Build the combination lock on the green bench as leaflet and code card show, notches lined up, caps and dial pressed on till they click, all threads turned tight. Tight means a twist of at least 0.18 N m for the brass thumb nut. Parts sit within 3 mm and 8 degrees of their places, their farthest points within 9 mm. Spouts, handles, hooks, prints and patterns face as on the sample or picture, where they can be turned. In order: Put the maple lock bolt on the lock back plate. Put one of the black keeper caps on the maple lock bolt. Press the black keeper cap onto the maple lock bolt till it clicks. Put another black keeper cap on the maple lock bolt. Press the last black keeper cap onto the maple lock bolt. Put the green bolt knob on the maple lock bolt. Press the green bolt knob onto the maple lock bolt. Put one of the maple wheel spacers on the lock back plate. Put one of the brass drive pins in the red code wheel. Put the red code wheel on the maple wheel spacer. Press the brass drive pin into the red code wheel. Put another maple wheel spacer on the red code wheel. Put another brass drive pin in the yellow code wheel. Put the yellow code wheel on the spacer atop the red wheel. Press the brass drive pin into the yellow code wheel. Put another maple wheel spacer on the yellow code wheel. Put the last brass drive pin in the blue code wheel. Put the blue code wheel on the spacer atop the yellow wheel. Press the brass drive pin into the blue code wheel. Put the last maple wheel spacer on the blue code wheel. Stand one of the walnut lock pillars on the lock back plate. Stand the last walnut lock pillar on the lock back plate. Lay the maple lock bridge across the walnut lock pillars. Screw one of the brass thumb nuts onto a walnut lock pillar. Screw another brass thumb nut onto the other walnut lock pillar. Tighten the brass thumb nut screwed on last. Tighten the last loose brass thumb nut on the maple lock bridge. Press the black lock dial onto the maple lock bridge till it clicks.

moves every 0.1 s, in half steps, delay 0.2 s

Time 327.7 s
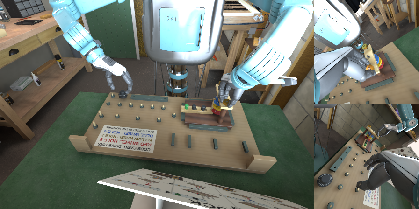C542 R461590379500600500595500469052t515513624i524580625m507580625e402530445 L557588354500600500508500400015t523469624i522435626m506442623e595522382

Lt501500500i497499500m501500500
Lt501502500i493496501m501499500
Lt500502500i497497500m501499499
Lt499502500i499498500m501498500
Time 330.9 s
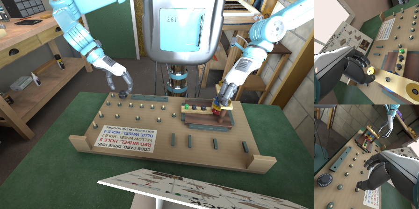C542 R461590379500600500595500469052t515513624i524580625m507580625e402530445 L558585354500600500565499576036t515479624i523428625m507428625e637512399

L500496498498392500500
L500496498500392500500e419518453
L500496500500392500500e411504454
L498496500500392500500e409504461
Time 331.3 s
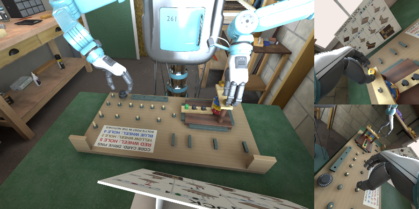C542 R461590379500600500595500469052t515513624i524580625m507580625e402530445 L558583353500600500498500600036t515479624i523428625m507428625e628518393

L498496502502392500500e408490467
L498498502502402500500e413472474
L500496500500418498500e431460483
L500496500500446498500e453470491
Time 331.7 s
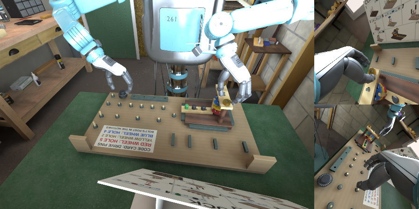C542 R461590379500600500595500469052t515513624i524580625m507580625e402530445 L558583353499600499435500576036t515479624i523428625m507428625e610519384

hold
hold
hold
hold
